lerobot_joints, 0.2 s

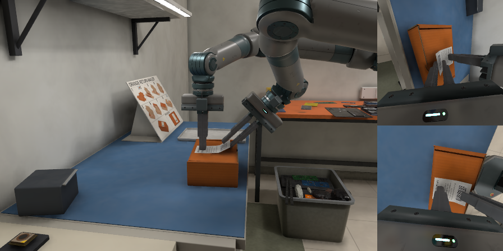R joints 99 5 -109 69 -75 76 -32, 691 26 88, 1 0 -100, -100 -4 -1, 0. L joints 106 12 -121 124 -135 81 36, 609 22 101, 71 1 -70, 70 3 71, 14. Torso joints 647. Base. Camera 562 947 374, 18 -96 -23, -98 -18 -2
{"right_j1.pos": 99.3, "right_j2.pos": 5.1, "right_j3.pos": -109.1, "right_j4.pos": 69.3, "right_j5.pos": -75.2, "right_j6.pos": 76.1, "right_j7.pos": -31.5, "right_grip.pos": 0, "left_j1.pos": 105.8, "left_j2.pos": 12.1, "left_j3.pos": -120.8, "left_j4.pos": 124.4, "left_j5.pos": -134.9, "left_j6.pos": 80.8, "left_j7.pos": 36.4, "left_grip.pos": 11, "t1.pos": 647.0, "forward.pos": 0.0, "left.pos": 0.0, "turn_left.pos": 0.0}

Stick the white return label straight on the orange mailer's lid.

{"right_j1.pos": 98.9, "right_j2.pos": 5.1, "right_j3.pos": -109.2, "right_j4.pos": 69.1, "right_j5.pos": -75.2, "right_j6.pos": 75.9, "right_j7.pos": -31.7, "right_grip.pos": 0, "left_j1.pos": 106.4, "left_j2.pos": 12.2, "left_j3.pos": -120.3, "left_j4.pos": 125.4, "left_j5.pos": -134.1, "left_j6.pos": 81.4, "left_j7.pos": 36.7, "left_grip.pos": 11, "t1.pos": 646.5, "forward.pos": 0.0, "left.pos": 0.0, "turn_left.pos": 0.0}
